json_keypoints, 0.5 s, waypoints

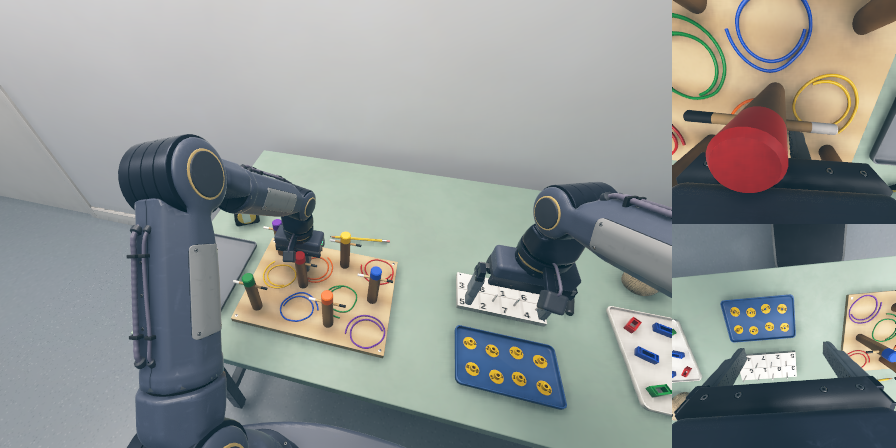R 399 -197 1009, 0 0 -100, 0 100 0, 110. L 519 226 827, 0 0 -100, -2 100 0, 14. Base. Head 14 46. Camera 51 20 1505, 67 17 -72, 24 -97 0
{"right": {"points": [399.2, -197.5, 1129.3, 399.0, -262.5, 1009.3, 399.0, -132.5, 1009.3]}, "left": {"points": [519.1, 226.2, 947.1, 518.6, 243.5, 827.1, 519.1, 209.3, 827.1]}, "base": [0.0, 0.0, 0.000], "head": [0.245, 0.802]}

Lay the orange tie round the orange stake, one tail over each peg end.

{"right": {"points": [399.0, -197.5, 1129.3, 399.0, -262.5, 1009.2, 399.0, -132.5, 1009.3]}, "left": {"points": [519.8, 227.1, 952.0, 519.3, 237.5, 832.0, 519.7, 217.3, 832.0]}, "base": [0.1, 0.0, 0.000]}
